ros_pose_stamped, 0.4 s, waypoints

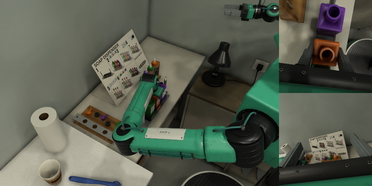R 500 -387 531, 89 46 -7, 43 -87 -22, 110. L 605 11 120, 10 -41 -91, -98 -21 -1, 50. Base. Camera 50 748 1136, 46 -50 -74, -73 -68 1
right_pose: {position: {x: 0.4995, y: -0.3875, z: 0.5309}, orientation: {x: -0.726, y: -0.093, z: -0.641, w: 0.232}}
right_gripper: {position: 0.1100}
left_pose: {position: {x: 0.6052, y: 0.0108, z: 0.1203}, orientation: {x: 0.760, y: -0.613, z: 0.171, w: 0.132}}
left_gripper: {position: 0.0501}
base: {forward: 0.0000, left: 0.0000, turn_left: 0.000}

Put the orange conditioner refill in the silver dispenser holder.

right_pose: {position: {x: 0.4988, y: -0.3874, z: 0.5312}, orientation: {x: -0.725, y: -0.094, z: -0.641, w: 0.232}}
left_pose: {position: {x: 0.6052, y: 0.0103, z: 0.1103}, orientation: {x: 0.760, y: -0.613, z: 0.171, w: 0.132}}
left_gripper: {position: 0.0402}
base: {forward: -0.0001, left: 0.0001, turn_left: 0.001}
